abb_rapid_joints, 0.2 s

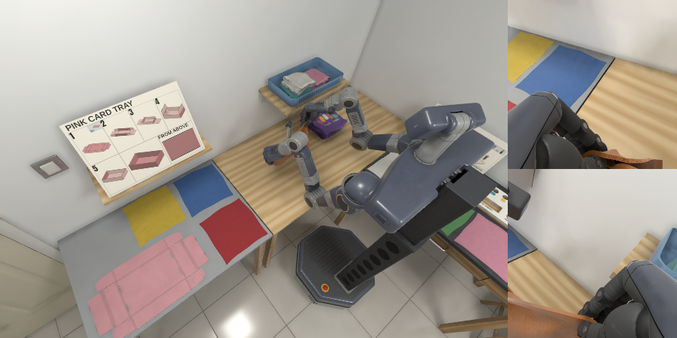R joints -5 59 -23 97 27 -102 28, 520 36 353, 4 27 -96, 93 34 13, 0, tips 16 40 125, 22 53 126, 3 51 126, -13 46 121, -28 49 109. L joints -12 35 12 109 -22 -110 49, 519 222 233, 20 -30 -93, -57 -81 14, 0, tips 14 -37 125, 21 -50 126, 4 -50 125, -13 -47 122, -27 -49 110. Torso joints 583. Base. Camera -64 766 1225, 47 -35 -81, -57 -82 2
T_ROB_R: MoveAbsJ [-4.8,58.8,-23.4,97.2,27.0,-101.7,28.4], vmax, fine, tool0;
T_ROB_R: g_MoveTo 0.0;
T_ROB_R: Set_thumb [15.7,40.0,125.2];
T_ROB_R: Set_index [22.4,52.7,126.4];
T_ROB_R: Set_middle [3.4,50.7,125.5];
T_ROB_R: Set_ring [-12.8,46.5,121.5];
T_ROB_R: Set_little [-27.9,49.1,109.0];
T_ROB_L: MoveAbsJ [-11.5,35.3,12.1,108.6,-22.4,-109.6,48.6], vmax, fine, tool0;
T_ROB_L: g_MoveTo 0.0;
T_ROB_L: Set_thumb [13.9,-37.5,125.1];
T_ROB_L: Set_index [21.3,-50.4,125.7];
T_ROB_L: Set_middle [4.0,-49.8,125.4];
T_ROB_L: Set_ring [-12.9,-47.2,121.8];
T_ROB_L: Set_little [-27.2,-49.4,109.6];
Set_torso [583.1];
Set_base [0.0,0.0,0.0];

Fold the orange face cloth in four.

T_ROB_R: MoveAbsJ [-4.2,59.6,-24.3,97.0,28.2,-101.0,24.1], vmax, fine, tool0;
T_ROB_R: Set_thumb [17.5,60.5,117.5];
T_ROB_R: Set_index [19.6,39.9,121.2];
T_ROB_R: Set_middle [4.1,45.6,122.9];
T_ROB_R: Set_little [-27.8,49.4,109.0];
T_ROB_L: MoveAbsJ [-11.6,35.0,12.3,108.7,-21.6,-109.1,48.3], vmax, fine, tool0;
T_ROB_L: Set_thumb [16.7,-58.5,117.3];
T_ROB_L: Set_index [19.8,-38.4,120.9];
T_ROB_L: Set_middle [4.4,-44.7,123.0];
T_ROB_L: Set_ring [-12.9,-47.1,121.8];
T_ROB_L: Set_little [-27.1,-49.4,109.6];
Set_base [-0.1,0.3,0.0];
